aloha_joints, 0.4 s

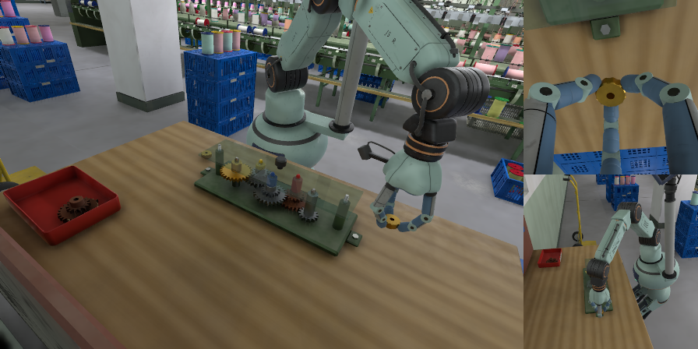R joints -53 36 76 -9 62 -86, 348 468 91, 0 0 -100, -79 61 0, 25, tips 0 -20 146, 17 10 146, -19 11 146. Torso joints 227. Base. Camera 841 449 446, -72 -42 -55, -54 84 8
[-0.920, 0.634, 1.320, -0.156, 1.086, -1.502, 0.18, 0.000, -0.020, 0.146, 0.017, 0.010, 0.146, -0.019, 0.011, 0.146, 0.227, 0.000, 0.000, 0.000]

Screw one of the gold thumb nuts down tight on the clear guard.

[-0.879, 0.496, 1.438, -0.154, 1.105, -2.351, 0.08, 0.000, -0.003, 0.139, -0.001, -0.002, 0.136, 0.002, 0.000, 0.135, 0.227, 0.000, 0.000, 0.000]
